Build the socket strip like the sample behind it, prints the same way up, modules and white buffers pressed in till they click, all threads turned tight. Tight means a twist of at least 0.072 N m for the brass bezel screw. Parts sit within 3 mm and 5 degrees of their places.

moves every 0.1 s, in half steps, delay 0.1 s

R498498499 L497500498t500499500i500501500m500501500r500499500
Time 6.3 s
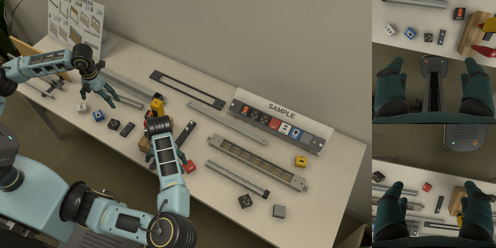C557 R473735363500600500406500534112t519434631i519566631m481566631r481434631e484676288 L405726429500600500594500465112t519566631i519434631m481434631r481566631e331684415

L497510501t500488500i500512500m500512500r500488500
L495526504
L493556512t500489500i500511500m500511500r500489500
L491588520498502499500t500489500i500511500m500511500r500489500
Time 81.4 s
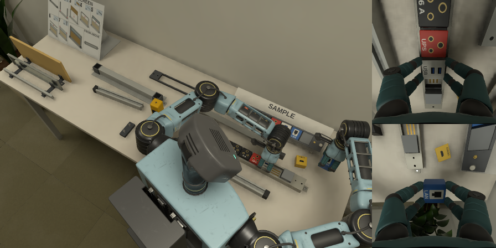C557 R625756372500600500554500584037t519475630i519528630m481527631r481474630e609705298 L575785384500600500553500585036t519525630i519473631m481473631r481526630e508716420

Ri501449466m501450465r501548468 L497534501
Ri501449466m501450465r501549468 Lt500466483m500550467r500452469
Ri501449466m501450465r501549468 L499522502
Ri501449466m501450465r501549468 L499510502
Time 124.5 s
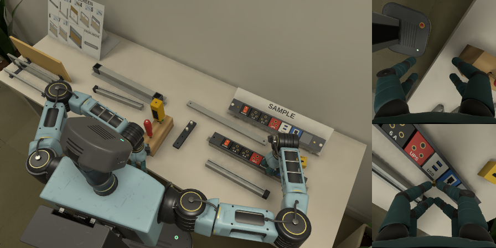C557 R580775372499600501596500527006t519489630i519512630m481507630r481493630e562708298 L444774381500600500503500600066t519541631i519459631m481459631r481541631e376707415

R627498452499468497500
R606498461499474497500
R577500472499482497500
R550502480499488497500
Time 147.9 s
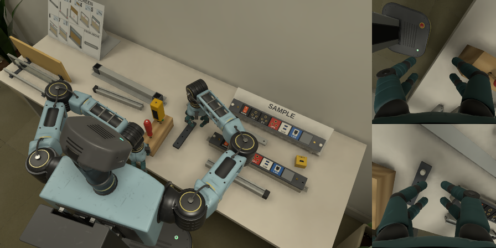C557 R501774432500600500600500503024t519480631i519520631m481520631r481480631e537716364 L444774382500600500503500600066t519541631i519459631m481459631r481541631e376707415

R482512513502438501500
R489526508502462501500
R495534502
R497534498500492500500
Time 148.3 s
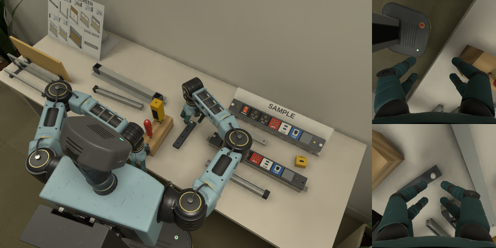C557 R497776435500600500590500544024t519480631i519520631m481520631r481480631e533716367 L443774382501600500503500600066t519541631i519459631m481459631r481541631e376707415

R499522497
hold
hold
hold
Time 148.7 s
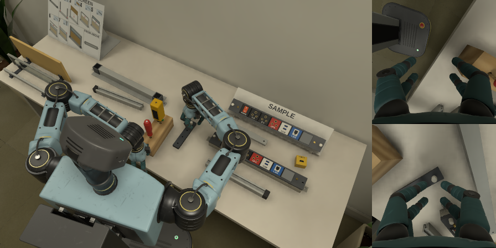C557 R497781435500600500588500547024t519480631i519520631m481520631r481480631e532718367 L444774382501600500503500600066t519541631i519459631m481459631r481541631e376707415

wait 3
R501498498
hold
hold
R500510500
R500522500502500501500
R500532500
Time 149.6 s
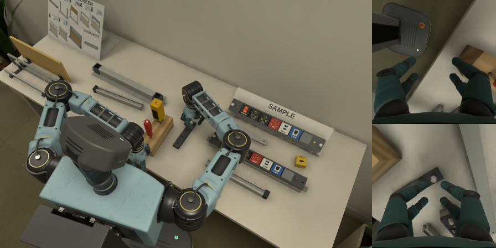C557 R497781435500600500588500547024t519480631i519520631m481520631r481480631e532718367 L444774382501600500503500600066t519541631i519459631m481459631r481541631e376707415

R499534497
R499526497
R498518499
hold
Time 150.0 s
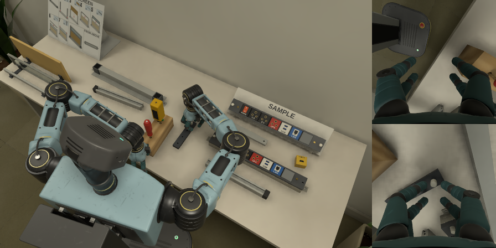C557 R497787435500600500588500547024t519480631i519520631m481520631r481480631e532720367 L444774382501600500503500600066t519541631i519459631m481459631r481541631e376707415

hold
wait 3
Rt500505500i500495500m500495500r500505500
R501498498
Ri500495500m500495500r500505500
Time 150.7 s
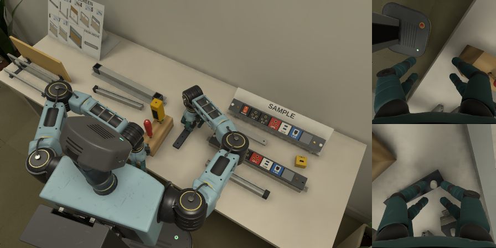C557 R497787435500600500588500547023t519481631i519520631m481520631r481481631e531721367 L444774382501600500503500600066t519541631i519459631m481459631r481541631e376707415

Rt500505500i500495500m500495500r500505500
Rt500504500i500495500m500495500r500505500
R499500497t500505500i500495500m500495500r500505500
Rt500499500i500499500m500495500r500505500
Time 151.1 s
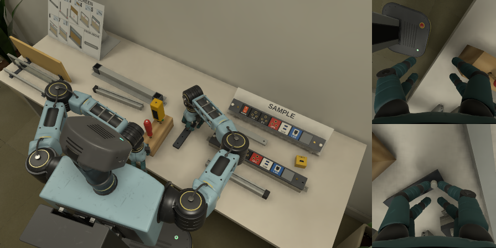C557 R497787435500600500588500547011t519487631i519514631m481514631r481487631e531721367 L444774382501600500503500600066t519541631i519459631m481459631r481541631e376707415

Rt500499500m500495500r500505500
Ri500500499m500495500r500505500
Rm500495500r500505500
Rt500503499i500495499m500497499r500503499
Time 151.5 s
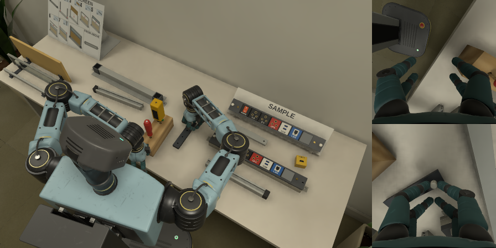C557 R497787435500600500588500547012t519486631i519514632m481509631r481491631e531721367 L444774382501600500503500600066t519541631i519459631m481459631r481541631e376707415

Rt500506497i500490496m500493496r500507496
Rt500509496i500485494m500489493r500511493
Rm500489494r500511494
hold
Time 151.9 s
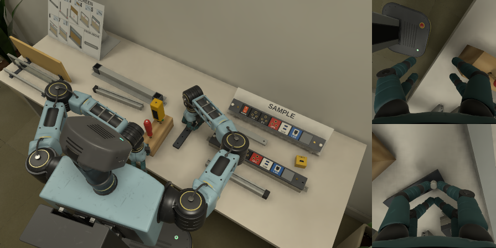C557 R497788435500600500588500547009t519487631i519512631m481506631r481494631e531721367 L444774382501600500503500600066t519541631i519459631m481459631r481541631e376707415

R499494497
R499488497
R499480497
R501474498
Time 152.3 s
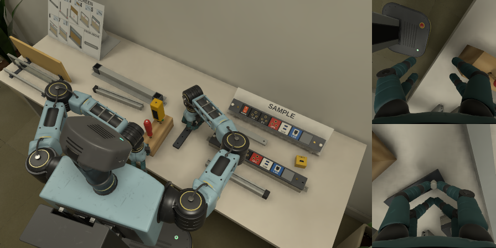C557 R497787435500600500588500547008t519488630i519512631m481506630r481494630e532721367 L444774382501600500503500600066t519541631i519459631m481459631r481541631e376707415

R501468498
R501464498
R499470497
hold
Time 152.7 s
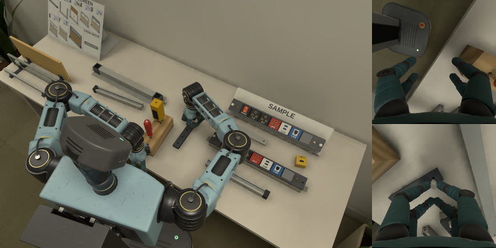C557 R497782435500600501588500547008t519488630i519512631m481506630r481494630e532719367 L444774382501600500503500600066t519541631i519459631m481459631r481541631e376707415

hold
hold
hold
R498486499
R498472499498500499500
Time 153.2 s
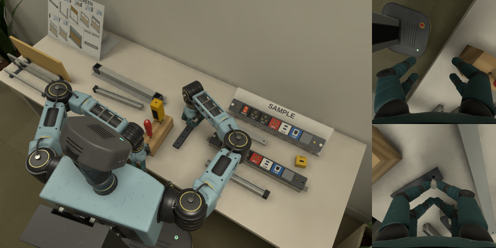C557 R497780435500600500588500547008t519488630i519512631m481506630r481494630e533718367 L444774382501600500503500600066t519541631i519459631m481459631r481541631e376707415

R498446499
R502428497
R513430489
R528444479
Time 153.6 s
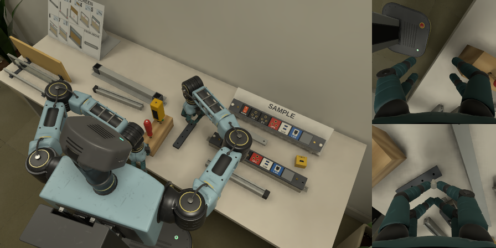C557 R498772435500600500588500547008t519488630i519512631m481506630r481494630e533715367 L443774382501600500503500600066t519541631i519459631m481459631r481541631e376707415

R552468465
R574484449
R599494434
R615498420
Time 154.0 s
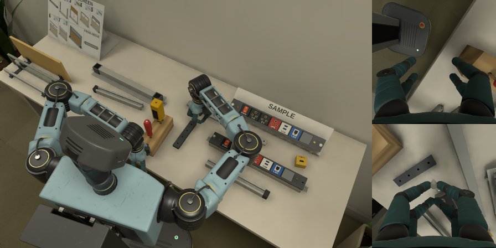C557 R506767429500600500588500547008t519488630i519512631m481506630r481494630e540712362 L443774382501600500503500600066t519541631i519459631m481459631r481541631e376707415

R628500413
R633500409
R636500408
R636500408
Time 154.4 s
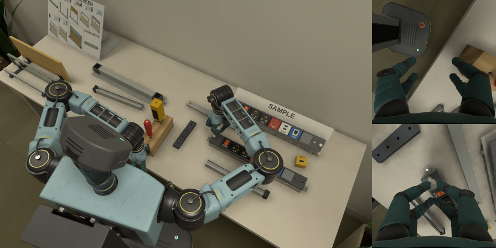C557 R526767416500600500588500547008t519488630i519512631m481506630r481494630e553712346 L444774382501600500503500600066t519541631i519459631m481459631r481541631e376707415

R637500406
R634498407
R634498407
R634498407
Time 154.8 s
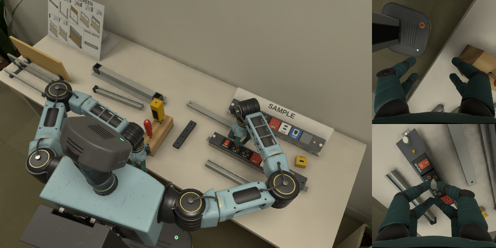C557 R546767403500600500588500547008t519488630i519512631m481506630r481494630e561711327 L444774382501600500503500600066t519541631i519459631m481459631r481541631e376707415

R634498407
R634498407
R633498409
R633498409
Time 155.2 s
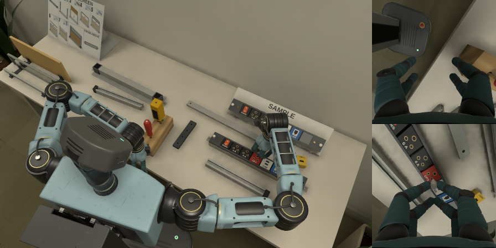C557 R571767386500600500588500547008t519488630i519512631m481506630r481494630e563709311 L444774382500600500503500600066t519541631i519459631m481459631r481541631e376707415

R633498409
R633498409
R625498414
R615498420
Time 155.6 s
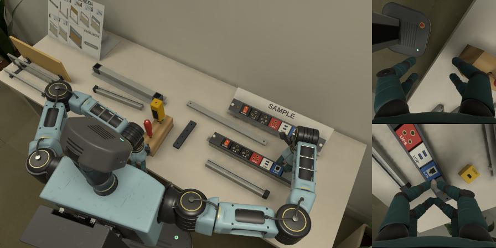C557 R593767371499600500588501547008t519488630i519512631m481506630r481494630e562708301 L444774382500600500503500600066t519541631i519459631m481459631r481541631e376707415

R596498434
R574502449
R548516467
R527532481
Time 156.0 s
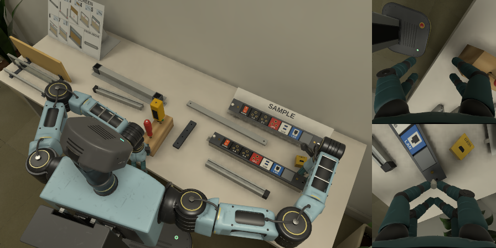C557 R608767360499600500588501547008t519488630i519512631m481506630r481494630e562707299 L444774381500600500503500600066t519541631i519459631m481459631r481541631e376707415

R510538490
R502536497501500498500
R499524497
hold
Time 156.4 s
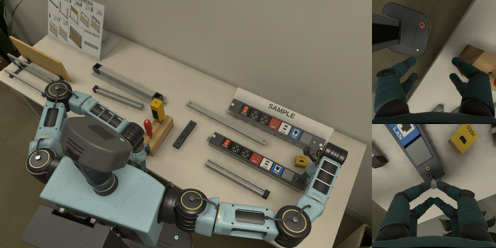C557 R611773358500600500588500547008t519488630i519512631m481506630r481494630e562708300 L444774382500600500503500600066t519541631i519459631m481459631r481541631e376707415

hold
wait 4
R496496500
hold
hold
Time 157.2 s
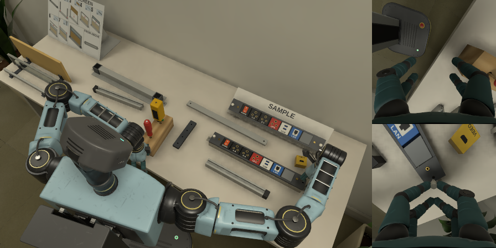C557 R611774358500600500588500547008t519488630i519512631m481506630r481494630e562708300 L444774382500600500503500600066t519541631i519459631m481459631r481541631e376707415

hold
R497506501t500507498i500486494
R498514503
R498520503
R499518502
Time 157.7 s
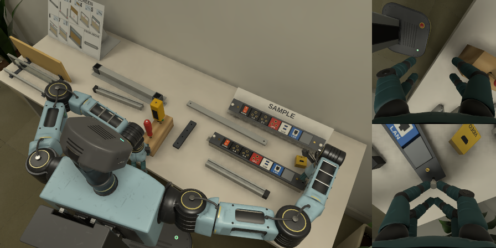C557 R611775359500600500588500547008t519487631i519511631m481506630r481494630e562709300 L444774381500600500503500600066t519541631i519459631m481459631r481541631e376707415

R498516499
R497512496
R497510496
R499508497
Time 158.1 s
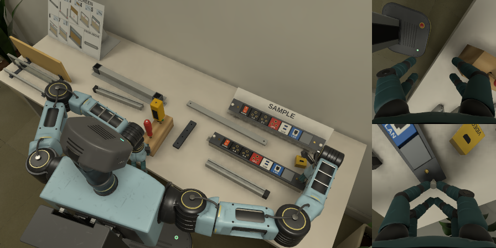C557 R611778359500600500588500547008t519487631i519511631m481506630r481494630e562709301 L444774382500600500503500600066t519541631i519459631m481459631r481541631e376707415

R499504497
hold
hold
R497502498
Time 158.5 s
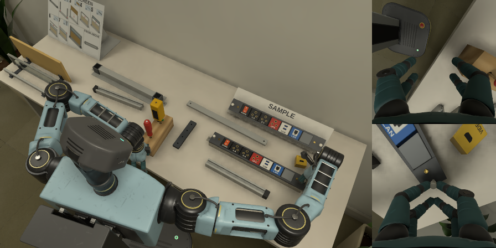C557 R611779359500600500588500547008t519487631i519511631m481506630r481494630e562709301 L444774382500600500503500600066t519541631i519459631m481459631r481541631e376707415

R497508498
R497514498
R498516499t500506498i500490496m500492497r500508497
R498512499t500502499i500497499m500497499r500503499
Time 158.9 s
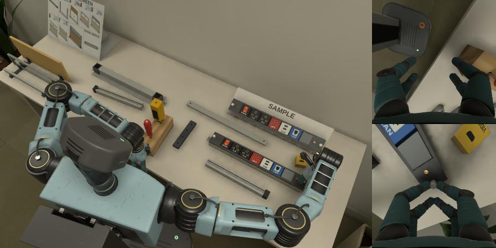C557 R611781359500600500588500547008t519487631i519511631m481506630r481494630e562710301 L444774382500600500503500600066t519541631i519459631m481459631r481541631e376707415

Rt500499500i500501500m500501500r500499500
Rt500497500i500503500m500503500r500497500
Rt500495500i500505500m500505500r500495500
Rt500494500i500506500m500509500r500490500
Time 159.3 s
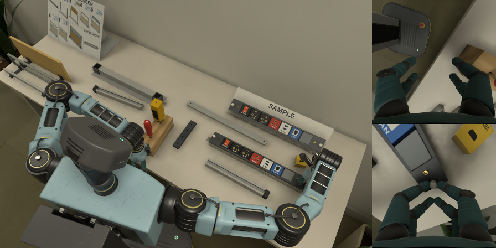C557 R611782359500600500588500547012t519485631i519513631m481508630r481493631e562710301 L444774382500600500503500600066t519541631i519459631m481459631r481541631e376707415

Rt500497500i500504500m500509500
Rr500493500
Rt500501500
R498492499
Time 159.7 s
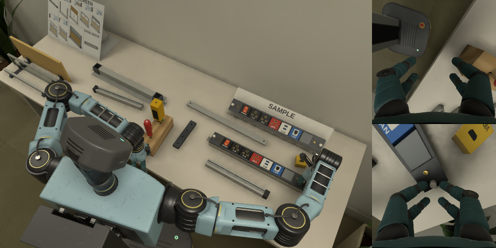C557 R611782359500600500588500547021t519481631i519518631m481517630r481483631e562710301 L444774382500600500503500600066t519541631i519459631m481459631r481541631e376707415

R498486499
R498478499
R498474499m500501501
R498478499
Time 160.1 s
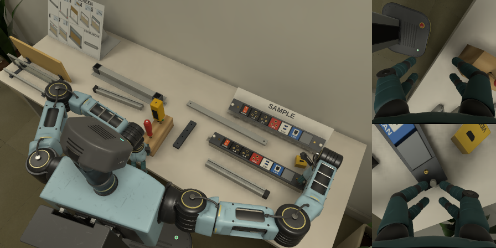C557 R611780359500600500588500547020t519481631i519518631m481518630r481482631e562710301 L444774382500600500503500600066t519541631i519459631m481459631r481541631e376707415

hold
hold
Rt500505500i500495500m500495500r500504500
hold
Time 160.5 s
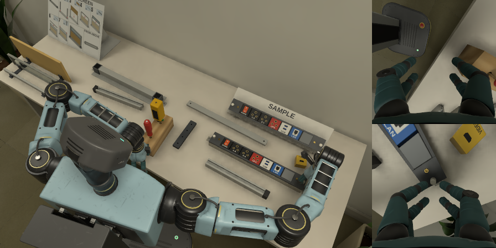C557 R611778359500600500588500547020t519481631i519518631m481519631r481482631e562709301 L444774382500600500503500600066t519541631i519459631m481459631r481541631e376707415

Rt500505500m500494500
Rt500505500i500495500m500494500r500504500
Rt500505500i500495500m500495500r500504500
Rt500505500m500494500r500504500
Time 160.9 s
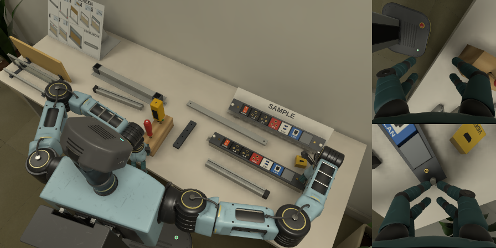C557 R611778359500600500588500547008t519488631i519512631m481512631r481487631e562709301 L444774382500600500503500600066t519541631i519459631m481459631r481541631e376707415

Rt500505500i500495500m500494500r500504500
Rt500505500i500495500m500494500r500504500
Rt500504500i500495500r500504500
Rr500504501
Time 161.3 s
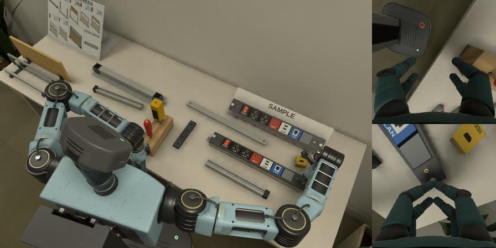C557 R611778359500600500588500547000t519494632i519507631m481506632r481491631e562709301 L444774382500600500503500600066t519541631i519459631m481459631r481541631e376707415

Rr500505500
Rt500505498i500494497m500494497r500504498
Rm500494497r500504497
hold
Rt500505498i500493497m500494497r500505498
R497504498
R497514498
R497522498t500504498
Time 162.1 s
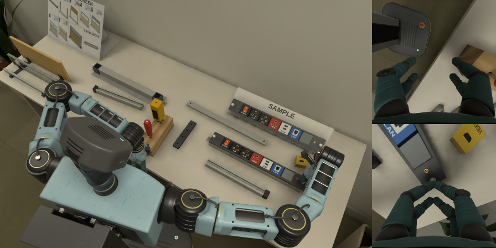C557 R611778359500600500588500547000t519495631i519507631m481505631r481492631e562709301 L444774382500600500503500600066t519541631i519459631m481459631r481541631e376707415

R498522499i500494498
R500526500t500513493i500479488m500480488r500520489
R502532501t500522485i500464473m500466474r500534475
R502534501t500527480i500458464m500460464r500540466
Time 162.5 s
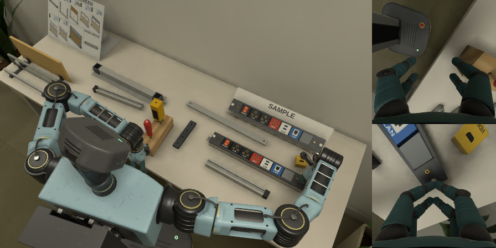C557 R610780359500600501588499547000t518496630i519507631m481504631r481493631e562710301 L443774381501600500503500600066t519541631i519459631m481459631r481541631e376707415

Rt500527481m500460465r500539467
R500524500i500459466
R500514500
R500502500
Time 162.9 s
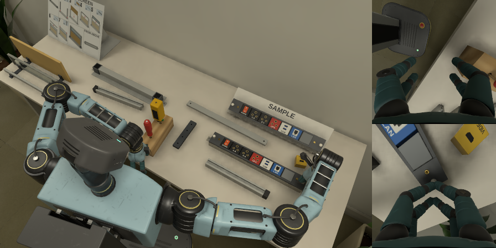C557 R610780359500600502588499547000t518497629i519506630m481503630r481494630e562710301 L443774381501600500504500600066t519541631i519459631m481459631r481541631e376707415

R500488500
R500482500
hold
Ri500459465m500461465
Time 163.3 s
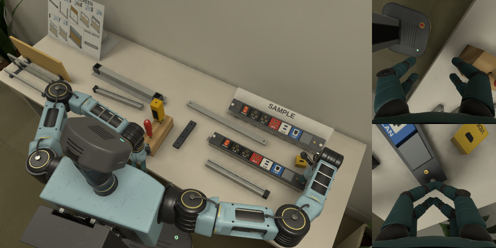C557 R611780359500600500588500547000t518497629i519506631m481503630r481494630e562710301 L444774382500600500503500600066t519541631i519459631m481459631r481541631e376707415

hold
hold
R498498499
R498496499t501526483i500459466m500462467r500538468 L497500501
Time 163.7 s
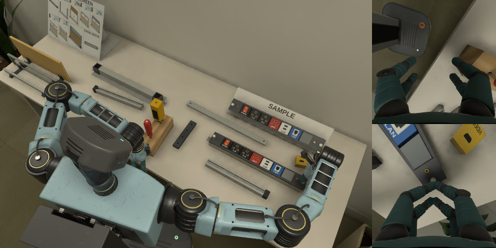C557 R611778359500600500588500547000t518498629i519506631m481503630r481494630e562709301 L444774381501600500503500600066t519541631i519459631m481459631r481541631e376707415

R498484499t500514490i500471479m500474479r500527480 L487500507
R498468499t500491500i500500496m500503496r500499496 L474500518
R498440499t500474502i500522501m500525501r500478501 L443500528
R497410498t500473502i500526501m500528501r500475501 L414498539
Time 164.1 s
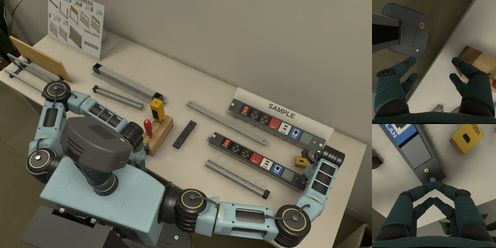C557 R611776359500600500588500547000t518495629i519506630m481504630r481493629e562709300 L442774383500600500503500600066t519541631i519459631m481459631r481541631e374707415

R497380498t500480501i500523502m500523502 L391498561
R497358498t500492500r500489500 L387498584
R496348500i500504500r500496500 L412498605501500503500
R489348503499502502500m500501500 L450498612
